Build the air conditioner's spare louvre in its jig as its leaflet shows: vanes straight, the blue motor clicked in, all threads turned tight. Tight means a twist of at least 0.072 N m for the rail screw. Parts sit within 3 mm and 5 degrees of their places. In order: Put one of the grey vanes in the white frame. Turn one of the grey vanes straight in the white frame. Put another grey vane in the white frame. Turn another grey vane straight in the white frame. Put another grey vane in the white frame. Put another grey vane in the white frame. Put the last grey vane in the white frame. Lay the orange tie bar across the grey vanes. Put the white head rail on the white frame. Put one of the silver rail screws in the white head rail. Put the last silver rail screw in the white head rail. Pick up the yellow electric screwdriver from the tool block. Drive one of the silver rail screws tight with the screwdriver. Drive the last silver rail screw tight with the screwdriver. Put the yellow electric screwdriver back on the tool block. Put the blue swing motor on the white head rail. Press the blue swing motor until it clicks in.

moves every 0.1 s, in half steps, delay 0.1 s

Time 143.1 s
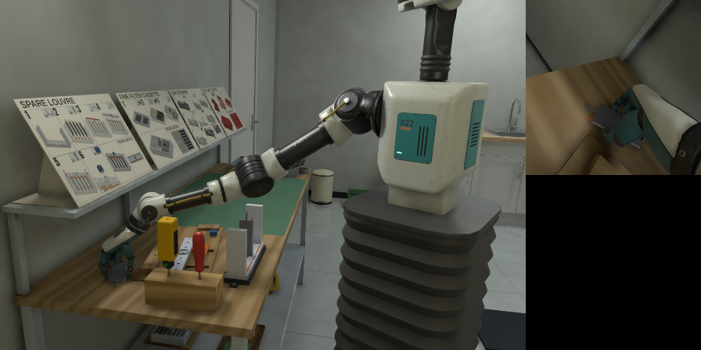C513 R393641520502600493403500475026t516517624i515574625m506544567r490541559l478541554e492568530

Rt500498500i500502500
Rt500496500i500504500
Ri500504500
Ri500504500
Rt501500500i500504500
Rt500501500i500504500
hold
Ri500503500
hold
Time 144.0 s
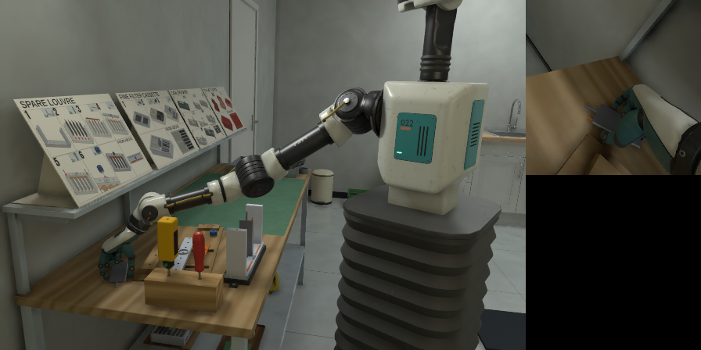C513 R393641520502600493403500475033t516514624i515579625m506544567r490541559l478541554e492568531

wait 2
R506480497
R506462494
R509444483504500502500m500500503r500500502l500500502
R514442468507500502500m500500505l500499504
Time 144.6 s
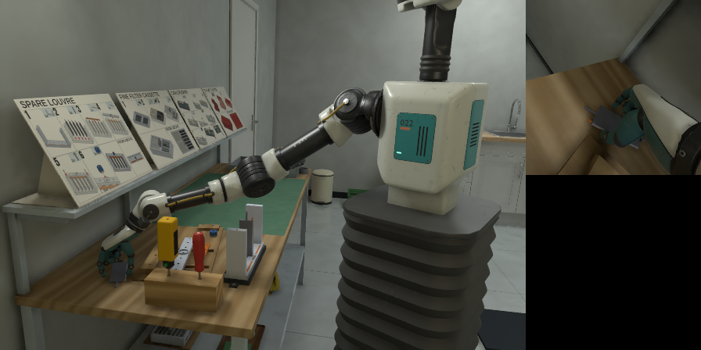C513 R393638520502600493403500475033t515514624i515580625m506544567r490541559l478541554e494569534

R517466454507500502500i500499500m500500506
R515496449507500502500r500500502l501499503
R512512458m500500503r500500502l501499502
R508508473504500502500r500500502
